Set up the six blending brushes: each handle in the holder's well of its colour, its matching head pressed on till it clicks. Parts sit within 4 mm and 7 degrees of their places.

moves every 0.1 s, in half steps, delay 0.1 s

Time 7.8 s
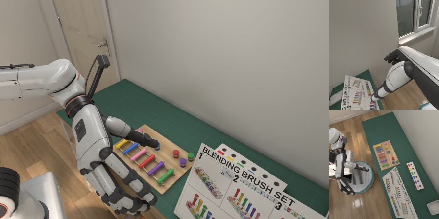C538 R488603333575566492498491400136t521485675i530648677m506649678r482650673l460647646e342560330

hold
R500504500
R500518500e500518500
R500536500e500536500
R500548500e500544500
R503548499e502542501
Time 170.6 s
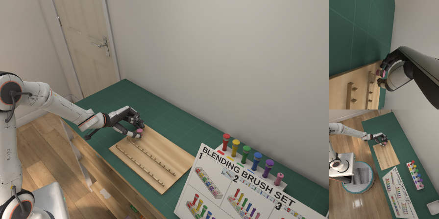C538 R459704470576564494508500600042t521535677i534598678m509598678r486557593l470556585e388578379

hold
Rt500503500i500497500m500496500
Rt500508500i500492500m500491500
Rt500512500i500488500m500487500
Rt500512500i500488500m500489500
Rt500504500i500495500
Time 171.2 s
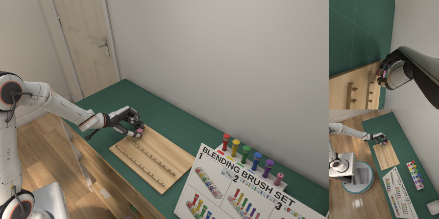C538 R459704470576564494507500600024t522543677i534589678m509588679r486557593l470556585e388578379

Rt500505498i499498499m500496498
Rt501516495i498494498m499492496r500500497l501500497
Rt502525491i498490496m499489494r500500496
Rt503527491i498488496m499487494r500500496l501501496
Rt503528491i498487496m499486494r500500496l501501496
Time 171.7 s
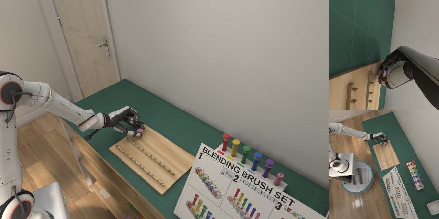C538 R459704470576564494507500600021t522545677i534587678m509586678r486557591l470556583e388578379

Rt502527491r500500496
Rm500485494r500501496l501501497
Rr500501496l500501497
R499496497
R499482497r500501496l500501497
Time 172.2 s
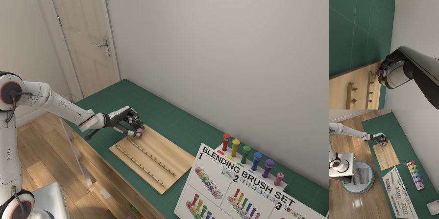C538 R459704470576564494507500600020t521545676i534587678m509586679r486558585l470558577e388578379

R504466497500502500500
R519454494498506499500r499501497l500501497
R537450490498510499500
R565448484498516499500r499502498l500501498
R587454475496522498500
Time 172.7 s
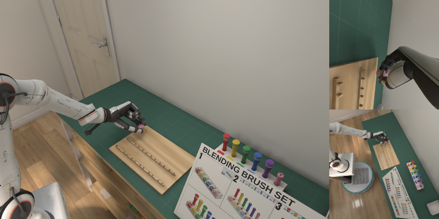C538 R463695469577564491511501599020t521545676i534586678m510587679r486559581l469559574e387576374

R593460471496524498500
R593464467497524501500
R595466463497524501500
R596468462497522501500
R594468461497520501500
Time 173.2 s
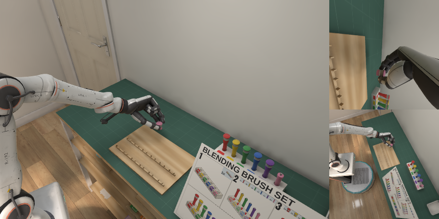C538 R488684460572564472533504594020t521545676i534586678m510586679r485560580l469560573e392576374

R593468460498520499500
R593468460499518497500
R595468459499516497500
R594470456499516497500
R595470454500516496500
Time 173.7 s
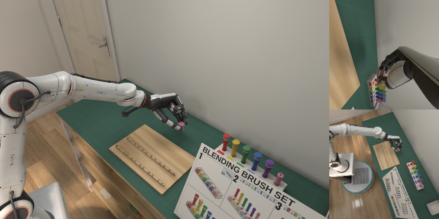C538 R513676450565564459549506587020t521545676i534586678m510586679r485560580l469560573e401579375

R591472454501514494500
R592472453498514495500
R593474451498514495500
R591480450500514496500
R591482446500514496500
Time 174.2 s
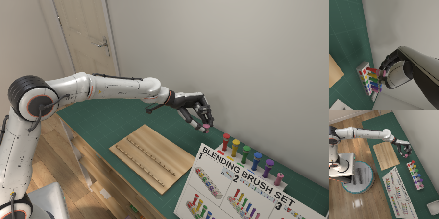C538 R539669437560562449562506579020t521545676i534586678m510586679r485560580l469560572e412585377

R590486443499514497500
R588490442499512497500
R589494440501512498500
R588498437503512499500
R587502435503512499500
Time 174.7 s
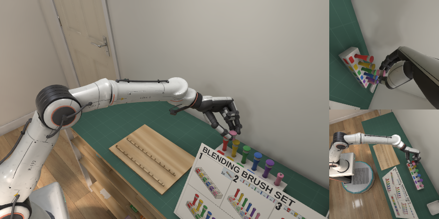C538 R564666421552562441572506570020t521545676i534586678m510586679r485560580l469560572e426594378

R586506434504510497500
R585508431504510497500
R581512429505508496500
R578514427505506496500
R567516431505506496500
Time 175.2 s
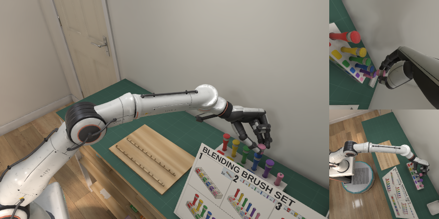C538 R587669403545564438579504562020t521545676i534586678m510586679r485560580l469560572e441608376

R555516441505504496500
R539520455503502495500
R526524466503502495500
R514524482
R504520493t503526491i498487495m498484493r500501499
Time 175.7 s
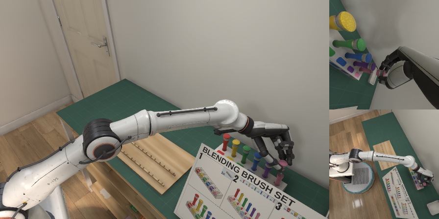C538 R601674389544566439581499558020t521545676i534586678m510586679r485560580l469560572e450619371

R497512501
R497502501
hold
hold
hold
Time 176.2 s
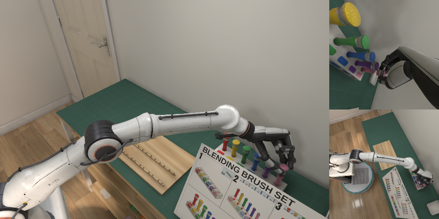C538 R601678388545565439581499558020t521545676i534586678m508586678r486561579l469560572e450619371

hold
R496498500
hold
R496496500
hold
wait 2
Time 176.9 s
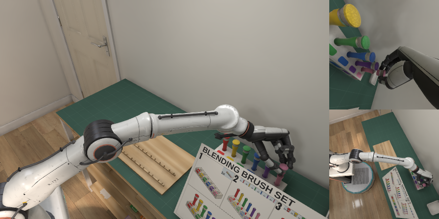C538 R601678388545565439581499558020t521545676i534586678m508586678r486561579l469560572e450619371

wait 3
R498500499
R500504500
R503508499
R501510498
R498508499
R497508501
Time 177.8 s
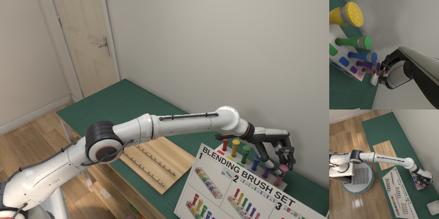C538 R602680388545565439581499558020t521545676i534586678m508586678r486561579l469560572e451620371

R497506501
R498504499
hold
hold
R498508499
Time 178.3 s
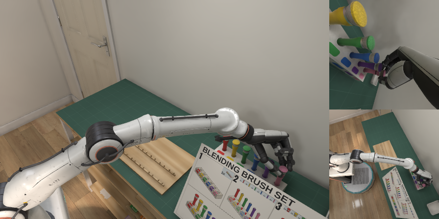C538 R602681388545565439581499558020t521545676i534586678m508586678r486561579l469560572e451621371

R499516497
R499520497
R497520496
R497516496
hold
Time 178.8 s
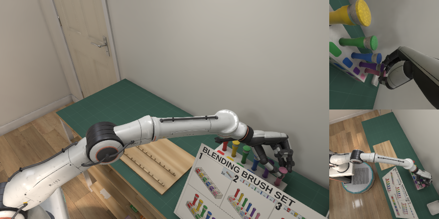C538 R602683388546565439581498559020t520545676i534585677m508586678r486561579l469560572e451621371

R497506496501502503500
R496498498
R496498498
R496498498
hold
